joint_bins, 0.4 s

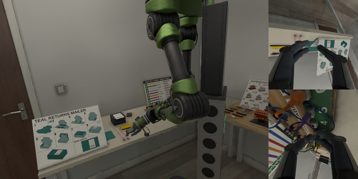R joints 72 -2 72 78 -51 111, 365 -549 51, 58 15 -80, -69 61 -39, 5, tips 0 -9 145, 12 17 147, -12 11 145. L joints -43 -39 110 112 82 152, 322 232 123, 69 6 -72, 17 96 24, 21, tips 0 20 145, 12 -18 146, -12 -19 147. Torso joints 765. Base. Camera -185 863 604, 56 -80 -23, -83 -56 -9

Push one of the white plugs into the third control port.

128 131 122 131 129 123 0 128 128 128 128 128 128 128 128 128 128 128 128 128 128 128 43 128 128 128 128 128 128 128 128 128 128 128 128 128
